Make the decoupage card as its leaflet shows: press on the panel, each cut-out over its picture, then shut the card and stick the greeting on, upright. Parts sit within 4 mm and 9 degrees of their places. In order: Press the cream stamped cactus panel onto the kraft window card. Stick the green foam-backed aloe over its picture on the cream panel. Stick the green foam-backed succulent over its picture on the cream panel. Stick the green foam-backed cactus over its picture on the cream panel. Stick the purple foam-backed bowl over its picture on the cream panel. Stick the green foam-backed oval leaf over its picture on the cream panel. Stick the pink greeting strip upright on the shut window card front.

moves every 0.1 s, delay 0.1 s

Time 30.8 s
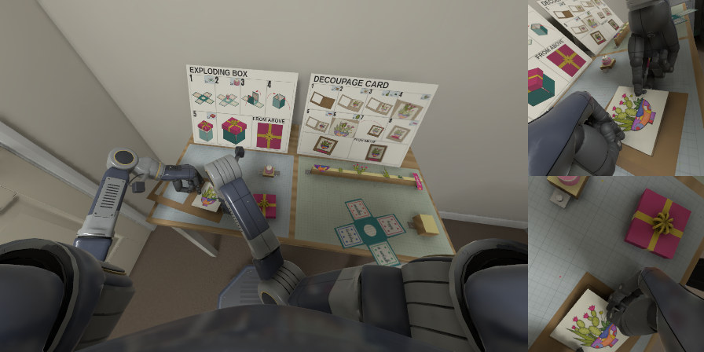C555 R462635320433570525568571482000t515543624i524553626m506552626r490543556l478542551e508613250 L439637327527595481413516453000t521456580i517452625m506456574r490460566l478462560e398609253 E500556

Re480485483
Re479483483 Li498494502
Re479480484
Re479478485
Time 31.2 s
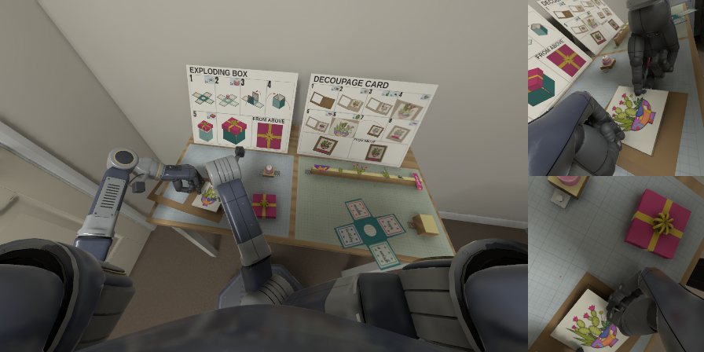C555 R461635320433570525568571482000t515543624i524553626m506552626r490543556l478542551e501608244 L439637328527595481413516453000t521456580i517452624m506456574r490460566l478462560e398609253 E500556

Re479475486
Re479473487
Re480471488 Li498494502
Re481469490
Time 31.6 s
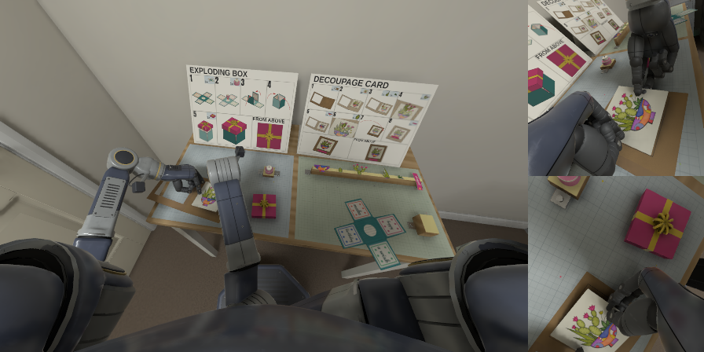C555 R462635320433570525568571482000t515543624i524553626m506552626r490543556l478542551e492597237 L439637328527595482413516453000t521456580i517452625m506456574r490460566l478462560e398609253 E500556

Rt503529486i496483493m499485491e484470493
R501500499t501509497i499495498m500495498 Li499495501
Rt500499500i500501500m500501500 L502503500
Rt500498500i500502500m500502500 Li499496501
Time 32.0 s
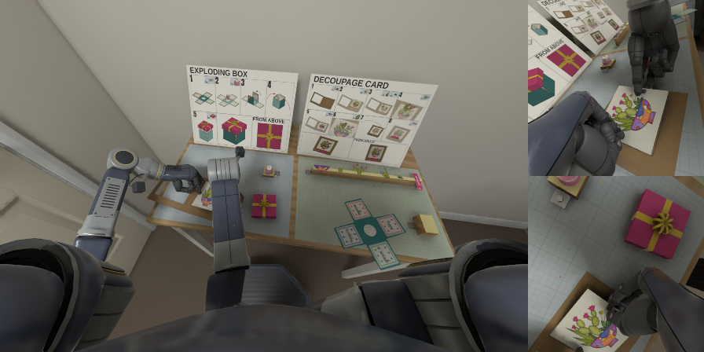C555 R462635320434570525568571482000t515541624i524554626m506552626r490543556l478542551e486587234 L439637328527595482413516453000t521456580i517452625m506456574r490460566l478462560e398609253 E500556

Rt500497499i500503499m499503499 Li498494502
Rt500496499i500504499m499504499 L501502499
Rt500492500i500507499m500508499r500498504l500500503
Rm501508500r500499504l501498505
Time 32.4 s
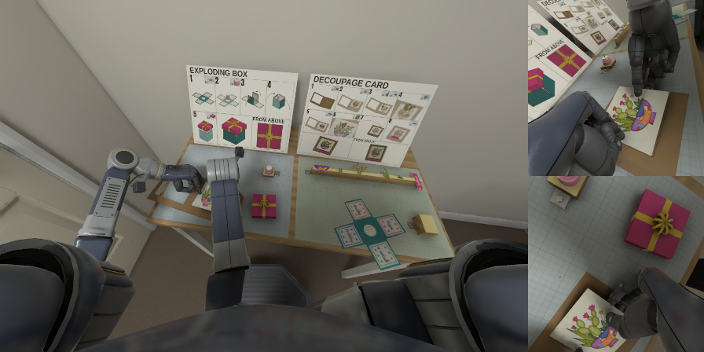C555 R462635320434571525568571482002t515539624i524557625m505555625r490543556l478542551e486587234 L439637328527595482413516453000t521456580i517452625m506456574r490460566l478462560e398609253 E500556

Rt500496501i500502501m501509501r500497504l501497504 Li499496501
Rm501509501r500499505l501498504
Ri500498500m501509502l500500503
R503500499m501509502r500501503 Li499498501
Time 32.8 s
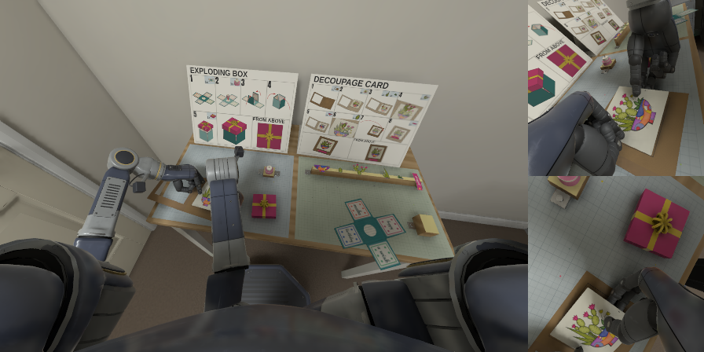C555 R461635320434571525568570481013t515532624i524562626m506558623r490540561l479539556e486587234 L439637328527595482413516453000t521456580i517451625m506456574r490460566l478462560e398609254 E500556

Rm501509503r500500502l500500502 L501504499i499497501
R503500500m501509503r500500502 Li499498501
R504500500 L501505499i499497501
R505501499m500509503
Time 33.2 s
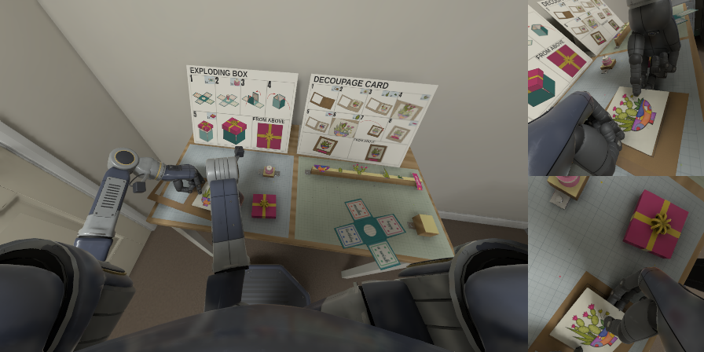C555 R462634320434571525569570481013t515532624i524561625m507560624r490540565l479539559e486587234 L439637328527595482413516453000t521456580i517452625m506456574r490460566l478462560e398609254 E500556

R506501499m500508503e499498497 Li499495501
R507501498
R508500497
R508500497 Li499494502
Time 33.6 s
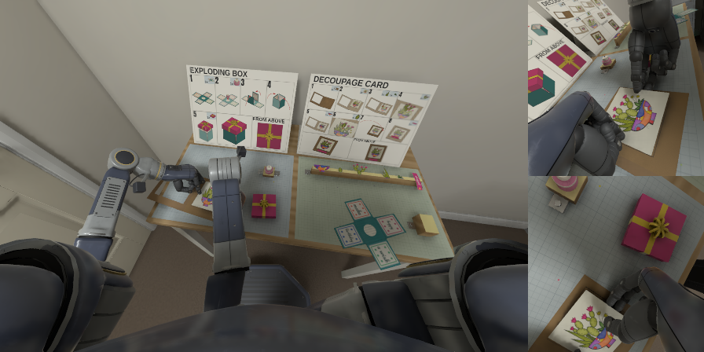C555 R463634319434571525568570481014t515532624i524561625m506562625r490540566l479539559e486586234 L439637328527595482413516453000t521456580i517453624m506456574r490460566l478462560e398609254 E500556

R508496497m500506502
R505487498m500505502
R502476499m500501501
R501470500m500495498
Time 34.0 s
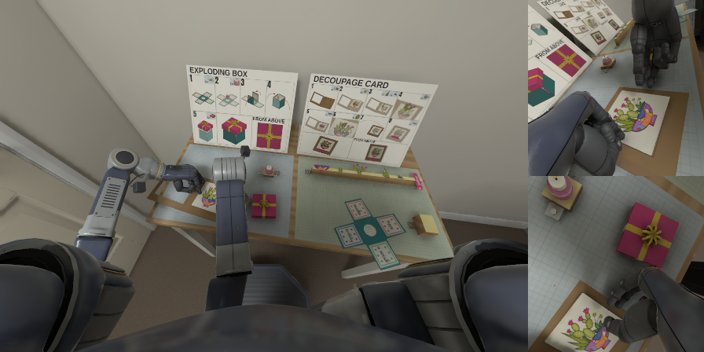C555 R466631318434571525569570481017t515532624i524561625m506568627r490540566l479539559e485585233 L439637328527595482413516453000t521456580i517452624m506456574r490460566l478462560e398609254 E500556

R500469500m500494498
R500475500m500495498
R500483500
R500491500
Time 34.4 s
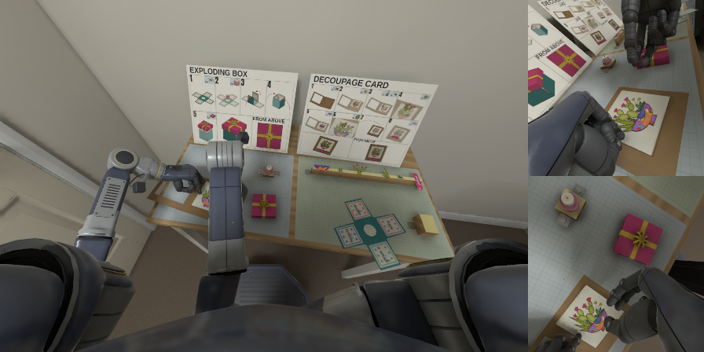C555 R466618319434571525569570481014t515532624i524561625m506562626r490540566l479539559e483580234 L439637328527595482413516453000t521456580i517452625m506456574r490460566l478462560e398609254 E500556

Rm500499500
hold
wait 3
Rt500499500i500503501m500499499
Rt499488502i499515503m499491492
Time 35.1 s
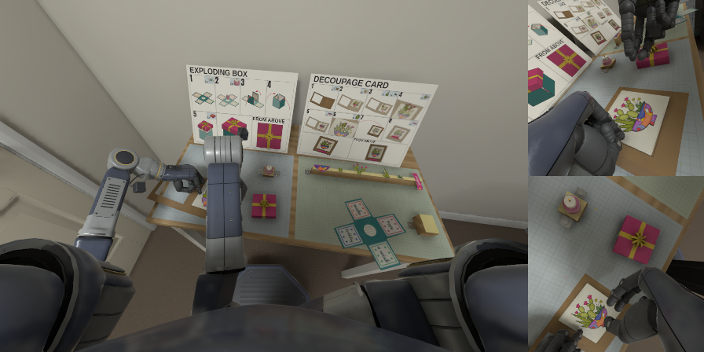C555 R466617319434571525568570481013t515532624i524561625m506561625r490540566l479539559e483579234 L439637328527595482413516453000t521456580i517452625m506456574r490460566l478462560e398609254 E500556

Rt499472502i497530502m499482474
Rt500462499i494537498m499484459
Rt500466497i495531496m501493460
Ri494517496
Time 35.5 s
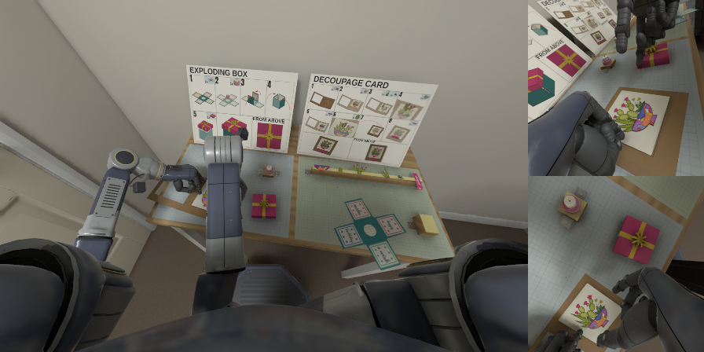C555 R466617319434571525569570481051t515502626i520594627m505542591r490540566l479539559e483579234 L439637328527595482413516453000t521456580i517452625m506456574r490460566l478462560e398609254 E500556

Rt500491498m501501490
Rm500500497 Li498494501
hold
L501504499
Li498493502
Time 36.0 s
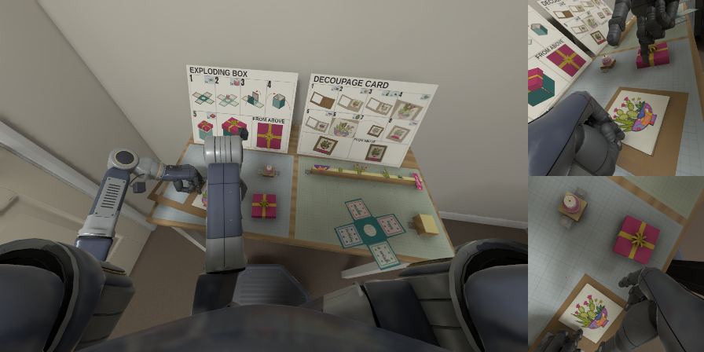C555 R466617319434571525569570481071t515488623i515605624m506543575r490540566l479539559e483579234 L439637328527595482413516453000t521456580i517453624m506456574r490460566l478462560e398609253 E500556

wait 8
Li499494501
hold
Li499496501
Li499496502
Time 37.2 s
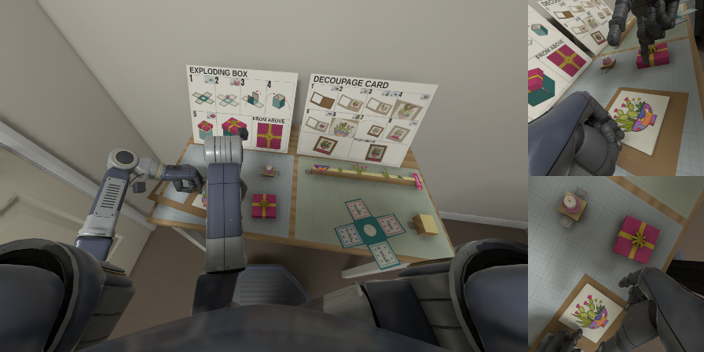C555 R466617319434571525568570481071t515488623i515605624m506543575r490540566l479539559e483579234 L439637328527595482413516453000t521456580i517451624m506456574r490460566l478462560e398609253 E500556

hold
Li499496501
Li499496501
Li499497501
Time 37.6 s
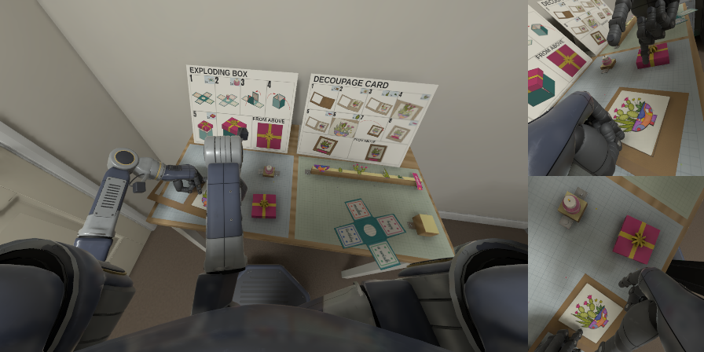C555 R466617319434571525569570481071t515488623i515605624m506543575r490540566l479539559e483579234 L439637328527595482413516453000t521456580i517452625m506456574r490460566l478462560e398609254 E500556

hold
Li499498500
Li499499500
Li499498500
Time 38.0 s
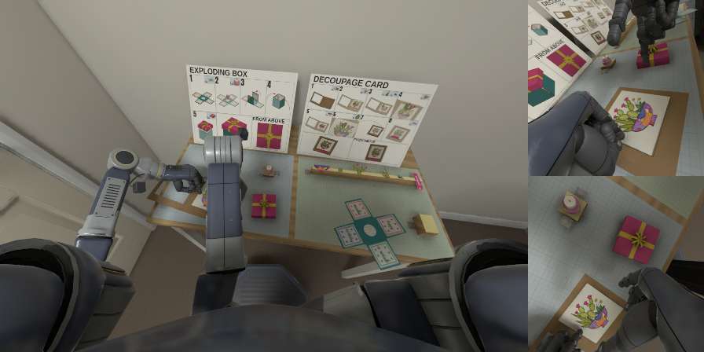C555 R466617319434571525568570481071t515488623i515605624m506543575r490540566l479539559e483579234 L439637328527595482413516453000t521456580i517452624m506456574r490460566l478462560e398609254 E500556

Li500499500
Li499496501
L500504498i500501500
Li500503499
Li500504499
Li500502499
Li500502499
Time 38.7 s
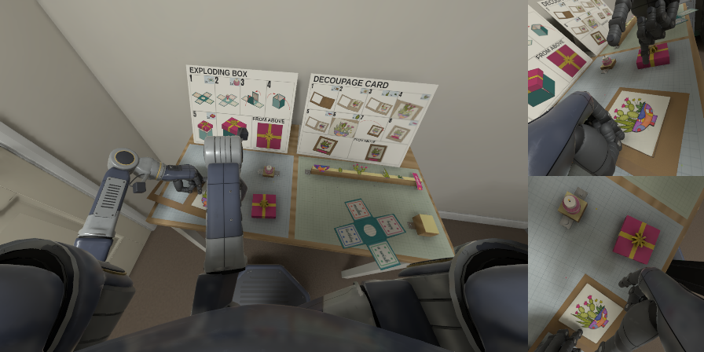C555 R466617319434571525568570481071t515488623i515605624m506543575r490540566l479539559e482579234 L439637328527595482413516453000t521456580i517452624m506456574r490460566l478462560e398609253 E500556

Li501504498
Li500504499
hold
Li501506498
Li502508496
Li502510496
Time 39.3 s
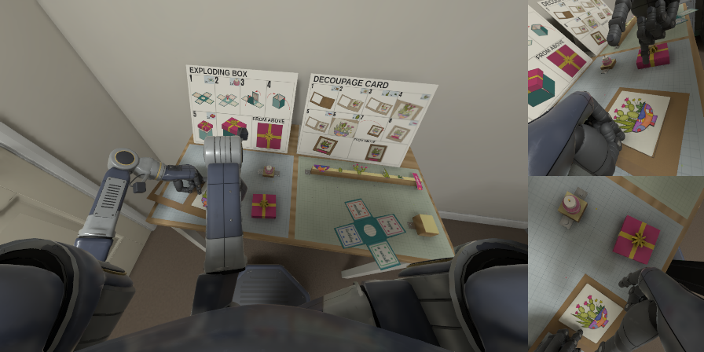C555 R466617319434571525568570481071t515488623i515605624m506543575r490540566l479539559e482579234 L439637328527595482413516453000t521456580i518454624m506456574r490460566l478462560e398609253 E500556

Li501507497
Li500504498
R501499499t500504501i500491502 Li500505497
R503496499t500511502i500483499 L501500500i501506496
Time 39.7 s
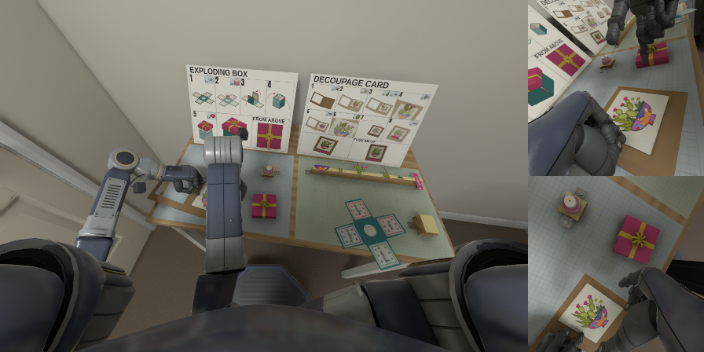C555 R466617319434571525569570481071t515488623i515605624m506543575r490540566l479539559e483579234 L439638328527595482413516453000t521458581i518459622m506456574r490460566l478462560e398609253 E500556

R505492500t500511501i500484497 L501498500i501505497
R508485500t500512499i500488490 L503494499i499503498
R511479499t500510494i501488484 L506490498i498496501
R513479499501497498500t500511489i501489487 L511492496500501500500i499494502
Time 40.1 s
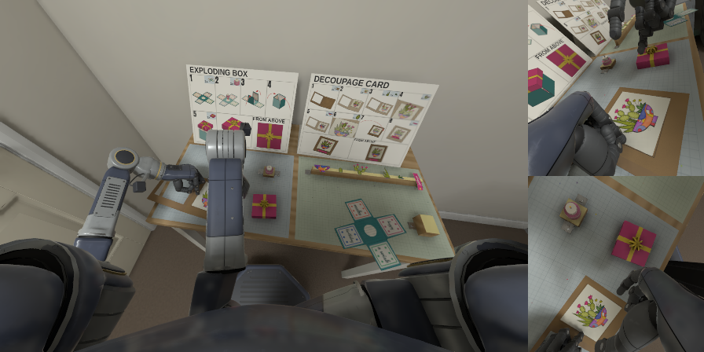C556 R469611319434571525568570481044t515504623i516582615m506543575r490540566l479539559e482577235 L440636327527595481413515453000t521457581i519461621m506456574r490460566l478462560e398609253 E500556

R514482499501493495500t501512484i501490492 L516495495i499495502
R516486500501489493500t501511487i501492498e497492506 L519498494i499497501
R517489501502487491500t501512492e496488503 L517501494
R517491501503485489500t500506499i500498500e498494502 L512503495
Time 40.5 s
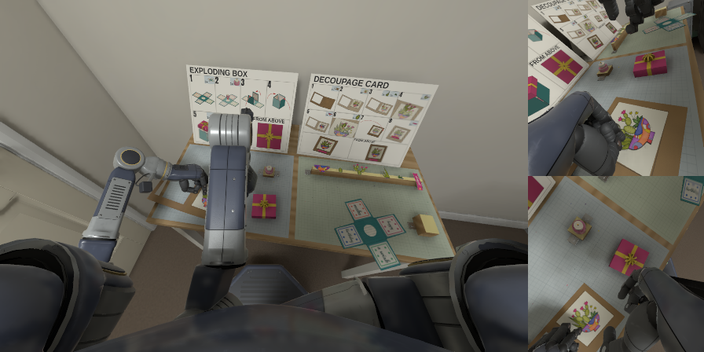C556 R475605319437576519576565492026t516517608i517571608m506543575r490540566l479539559e481575237 L446635326526595481412515454000t521456580i518455623m506456574r490460566l478462560e399610253 E500556

R517491500503484488500t500509497i501490496m500500497r500500498l500500499e499498502 L507504497
R517492500503485488500t500502499i500499500m500500499r499500500l501500500e499495500 L504504498
R517492501503485489500r500500501e499495499 L502503499
R517492501503485490500t501499500i500501501r500500501l500500501e500499500 L501498499
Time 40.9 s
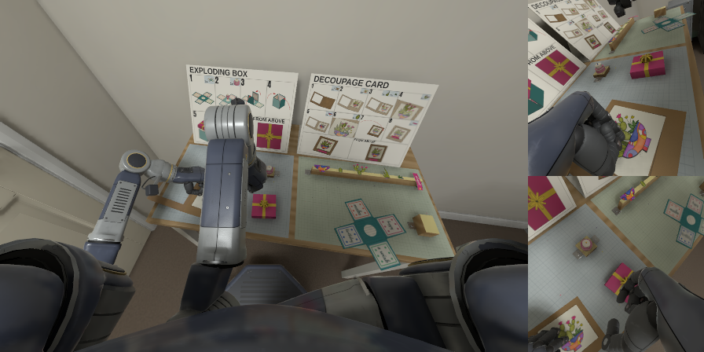C556 R483601319450586507586548516016t516524606i517567607m506543573r490540566l479539559e480572237 L449637325527595481412515454000t521456580i518454623m506456574r490460566l478462560e401612252 E500556

R515492500502486490500t501501501i500502501m500500501 L500493499501500500500
R511494499502490492500 L499488497503501500500e494497498
R508496499501494495500t500501500 L497488494506503501500
R504498499501497498500 L494491489510505501500
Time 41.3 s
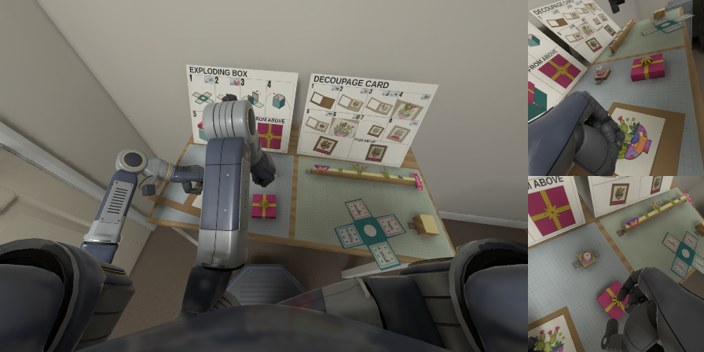C556 R488599319459591503587538531016t517525607i517569608m506543574r490540566l478539560e480573237 L448633324526595484412517456000t521456580i518454623m506456574r490460566l478462560e400611252 E500556

L492495485513507501500
R501500499500500500500 L491498482515508501500
L490499481517509501500
L489499481517509501500
